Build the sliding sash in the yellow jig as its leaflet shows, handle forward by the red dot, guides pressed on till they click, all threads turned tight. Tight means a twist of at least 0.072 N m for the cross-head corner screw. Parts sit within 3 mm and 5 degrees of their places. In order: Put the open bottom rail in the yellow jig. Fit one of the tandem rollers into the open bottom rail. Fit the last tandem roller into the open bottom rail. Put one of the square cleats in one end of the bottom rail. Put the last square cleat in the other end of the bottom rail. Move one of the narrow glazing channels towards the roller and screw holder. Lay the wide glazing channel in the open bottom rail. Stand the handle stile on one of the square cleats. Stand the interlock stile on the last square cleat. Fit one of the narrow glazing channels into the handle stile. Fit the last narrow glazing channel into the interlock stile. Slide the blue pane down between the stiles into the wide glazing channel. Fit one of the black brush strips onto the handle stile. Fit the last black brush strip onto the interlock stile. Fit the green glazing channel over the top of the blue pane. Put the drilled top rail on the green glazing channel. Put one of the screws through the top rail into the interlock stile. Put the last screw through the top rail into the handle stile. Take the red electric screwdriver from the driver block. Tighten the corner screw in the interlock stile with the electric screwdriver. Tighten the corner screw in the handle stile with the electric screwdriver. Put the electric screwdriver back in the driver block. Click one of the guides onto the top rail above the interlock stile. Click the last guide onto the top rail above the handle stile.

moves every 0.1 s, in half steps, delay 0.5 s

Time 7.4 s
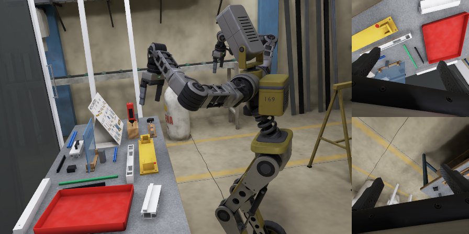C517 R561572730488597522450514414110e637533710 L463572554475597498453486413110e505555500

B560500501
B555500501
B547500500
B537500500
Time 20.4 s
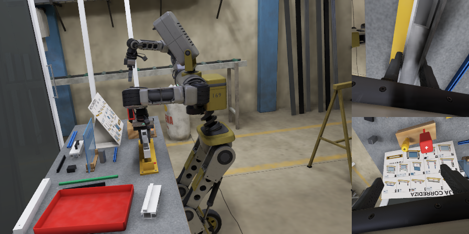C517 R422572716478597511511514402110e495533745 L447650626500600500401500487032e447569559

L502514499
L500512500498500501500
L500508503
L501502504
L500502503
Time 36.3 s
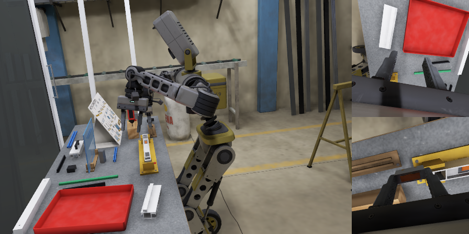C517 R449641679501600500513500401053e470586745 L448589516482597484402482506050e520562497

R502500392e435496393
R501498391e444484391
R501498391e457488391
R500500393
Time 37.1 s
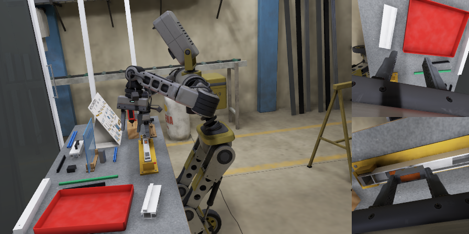C517 R449640631500600500513500401053e438595699 L448589516481597484402482506050e520562497

R499530477
R499524496
hold
hold
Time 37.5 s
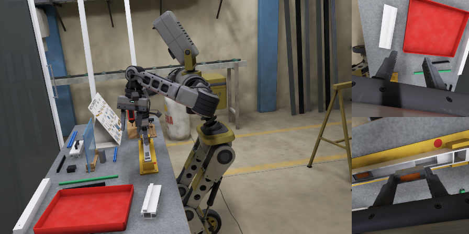C517 R449640609500600501513500401053e436595677 L448589516482597484402482506050e520562497

hold
R500518503
R501536504
R500536503
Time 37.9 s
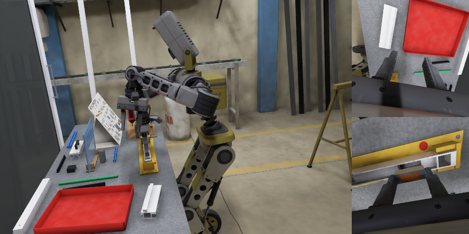C517 R449645604500600500513500401053e437597675 L448589516481597484402482506050e520562497

R500528503
R500526500
R500526500
R500516500
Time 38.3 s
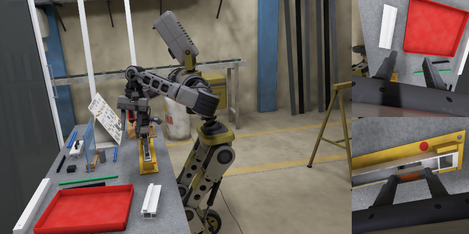C517 R450649604500600500513500401053e438598675 L448589516481597484402482506050e520562497

hold
hold
R500502500500500500510
hold
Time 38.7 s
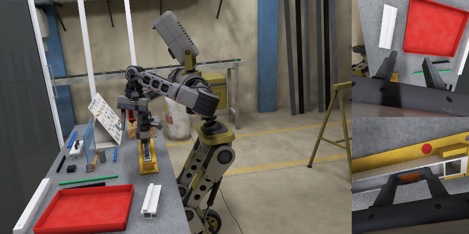C517 R449655604500600500513500401053e439601676 L448589516481597484402482506050e520562497

hold
hold
hold
hold
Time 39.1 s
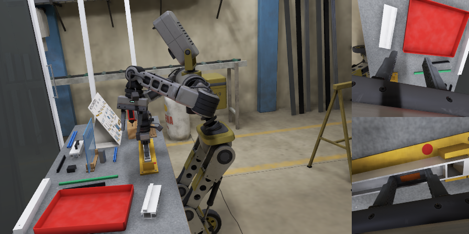C517 R449655604500600500513500401064e439601676 L448589516481597484402482506050e520562497

R500478500
R494454502
R465448505501506507500e490476503
R435460509501512517500
R408474511502516524500
R396486513502518527500
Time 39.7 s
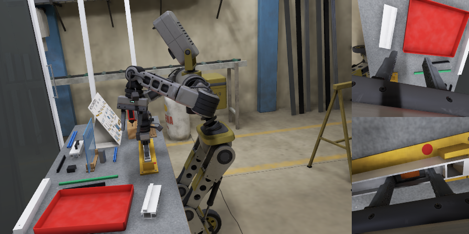C517 R450654604500600500513500401063e438600676 L448589516482597484402482506050e520562497

R391492515502520527500
R389494516502520527487
R389494516502518527500
R391492515500518528500
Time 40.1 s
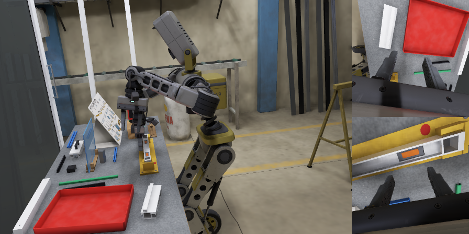C517 R437645606489599501505502400063e436594677 L448589516481597484402482506050e520562497

R396492515502518527500e498492491
R405492514500518526500
R425494510501514520500
R447494508501510514500
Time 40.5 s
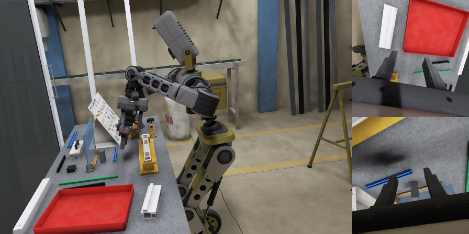C517 R413644610470595506490503401050e434589678 L448589516481597484402482506050e520562497

R473496502500504510500
R492500499
R500500500
hold
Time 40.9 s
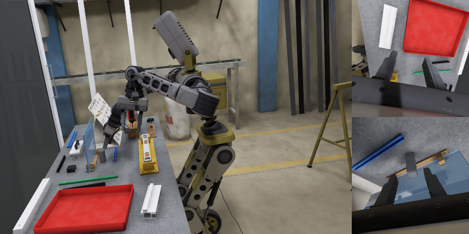C517 R393642613455588512477501403050e434587676 L448589516481597484402482506050e520562497

R500502500
R498518501499502498500
R495534504
R493542504
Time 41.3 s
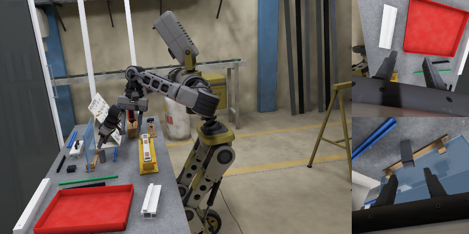C517 R389642613451586513475500403050e434587676 L448589516481597484402482506050e520562497

R491542502
R491538502
R493532504
R494518502
hold
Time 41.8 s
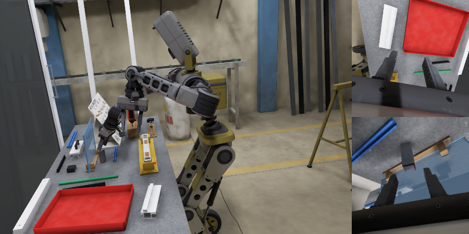C517 R388646614452587513474500403050e434590675 L448589516482597484402482506050e520562497

R500500500
R502500499500500500460
R500500500500500500460
R500500500500500500461
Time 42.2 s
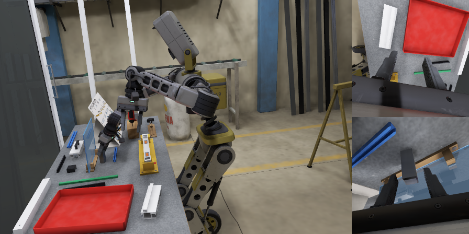C517 R386654614452587513474500403050e435592674 L448589516481597484402482506050e520562497

hold
hold
hold
hold
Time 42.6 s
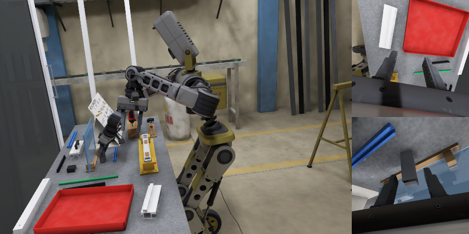C517 R386654614452587512475500403025e435592674 L448589516481597484402482506050e520562497

hold
R503474500
R512452495500498500500
R543450480500492500500
R576464466500488500500e499496498
R592472458500484500500
R598476456502482499500
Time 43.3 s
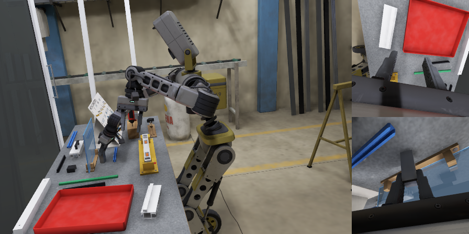C517 R387652614452587513474500403024e435591675 L448589516482597484402482506050e520562497

R600478454502484499500 L500500500498500501500
R600480454500484500500
R598480456500482500500
R598478456500482500500e506482451
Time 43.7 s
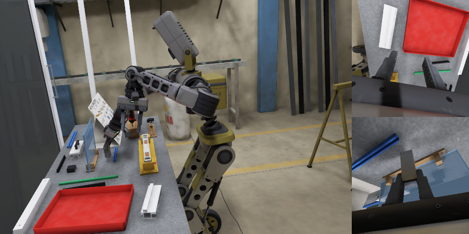C517 R401644608451587508483499401024e434589675 L448589516482597484402482506050e520562497

R600478454500484500500e509474441
R598478456500484500500e512466436
R594480457502484499500e514468439
R583486463500484500500e520488445
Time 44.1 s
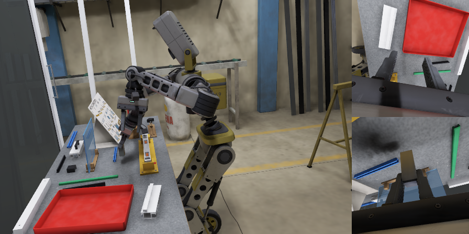C517 R422639598450587502496500400024e435588668 L448589516481597483402482506050e520562497

R553508477500490500500e516508466
R522528489
R505524496
hold
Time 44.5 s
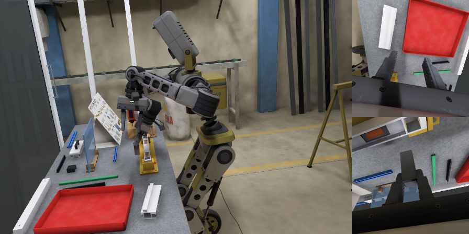C517 R443634588450587496508500400024e438582655 L448589516481597483402482506050e520562497

hold
hold
R501508502
R503516503
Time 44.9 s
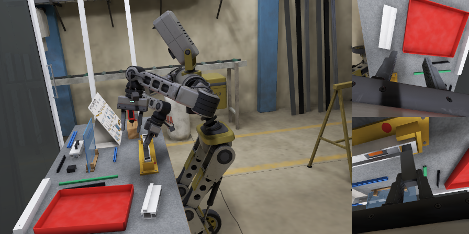C517 R450637585450587494513500401024e440584650 L448589516481597484402482506050e520562497

R503520503
R500520500
R500524500
R500530500
R500532500
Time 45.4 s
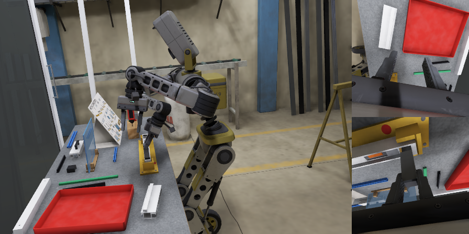C517 R451639585450587494513500401024e440585650 L448589516481597484402482506050e520562497

R500528500
R500516500
R500506500
hold
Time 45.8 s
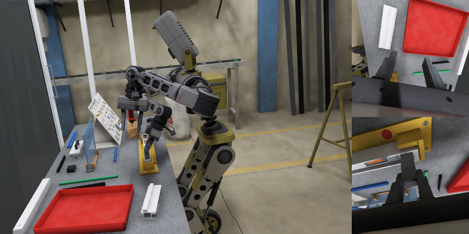C517 R451644585450587494513500401024e441587650 L448589516481597484402482506050e520562497

hold
R500500500500498500519
hold
hold
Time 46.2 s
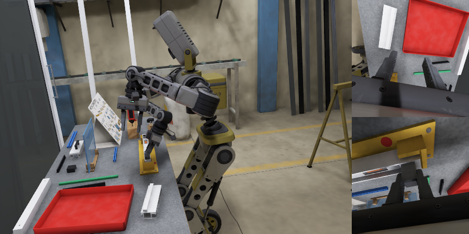C517 R451649585450587494513500401024e441589650 L448589516481597484402482506050e520562497

hold
hold
hold
R500474500
R500448503499502498500
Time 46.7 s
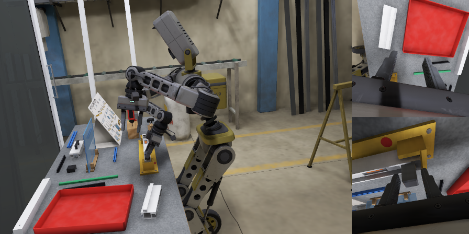C517 R451649585450587493514500401043e441589650 L448589516481597484402482506050e520562497

R499432514499506498500
R494428531500512497500
R489432556499522493500e477440535
R485440577498532491500e473412548
R483444586498538491500e477402560
R484444588500538490500e485402567
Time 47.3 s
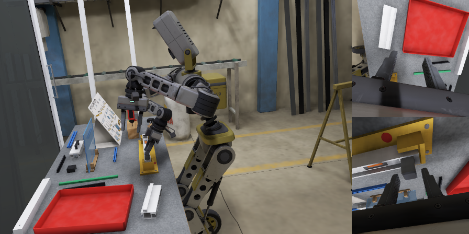C517 R451641586451587493512499401043e440584651 L448589516481597484402482506050e520562497

R484444588498538488500e493418573
R486446590498538488508e498434582
R486448590498538488500e502454587
R484448588498538488500e508454595
